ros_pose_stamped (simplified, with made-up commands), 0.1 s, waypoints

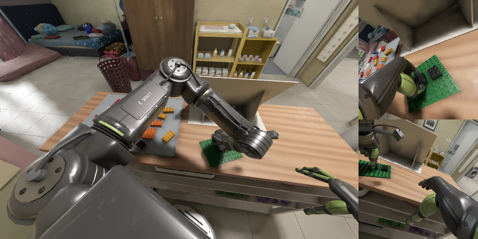R 392 -242 71, 15 39 -91, 91 31 28, 96, tips 15 -12 123, 21 106 124, 4 106 125, -13 107 122, -28 104 102. L 428 38 30, 1 0 -100, -64 -77 -1, 14, tips 15 -26 124, 15 -66 125, 7 -45 63, -10 -43 56, -22 -42 51. Base. Head 33 47. Camera 88 42 509, 57 38 -73, 55 -84 0
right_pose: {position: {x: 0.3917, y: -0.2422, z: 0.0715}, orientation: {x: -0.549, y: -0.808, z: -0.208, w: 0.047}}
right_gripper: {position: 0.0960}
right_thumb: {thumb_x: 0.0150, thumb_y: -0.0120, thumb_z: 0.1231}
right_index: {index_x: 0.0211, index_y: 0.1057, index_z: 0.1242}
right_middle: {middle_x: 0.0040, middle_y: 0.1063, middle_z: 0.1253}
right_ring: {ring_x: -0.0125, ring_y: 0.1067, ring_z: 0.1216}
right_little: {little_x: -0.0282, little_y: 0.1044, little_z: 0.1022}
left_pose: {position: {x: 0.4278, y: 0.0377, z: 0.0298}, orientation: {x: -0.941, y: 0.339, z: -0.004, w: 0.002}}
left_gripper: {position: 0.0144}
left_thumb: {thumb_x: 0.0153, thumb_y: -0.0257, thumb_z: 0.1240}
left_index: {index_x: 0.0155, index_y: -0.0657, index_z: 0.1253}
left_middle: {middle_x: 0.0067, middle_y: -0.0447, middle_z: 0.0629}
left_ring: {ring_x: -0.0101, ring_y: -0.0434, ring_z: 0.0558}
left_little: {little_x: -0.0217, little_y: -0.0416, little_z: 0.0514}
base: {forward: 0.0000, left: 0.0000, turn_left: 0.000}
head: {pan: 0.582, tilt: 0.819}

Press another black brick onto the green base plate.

right_pose: {position: {x: 0.3917, y: -0.2426, z: 0.0713}, orientation: {x: -0.549, y: -0.808, z: -0.207, w: 0.046}}
left_pose: {position: {x: 0.4277, y: 0.0376, z: 0.0231}, orientation: {x: -0.941, y: 0.339, z: -0.004, w: 0.002}}
left_gripper: {position: 0.0008}
left_thumb: {thumb_x: 0.0183, thumb_y: -0.0548, thumb_z: 0.1134}
left_index: {index_x: 0.0203, index_y: -0.0376, index_z: 0.1138}
left_middle: {middle_x: 0.0067, middle_y: -0.0447, middle_z: 0.0628}
left_ring: {ring_x: -0.0104, ring_y: -0.0428, ring_z: 0.0559}
left_little: {little_x: -0.0211, little_y: -0.0406, little_z: 0.0523}
base: {forward: -0.0003, left: -0.0005, turn_left: 0.000}
head: {pan: 0.574, tilt: 0.819}
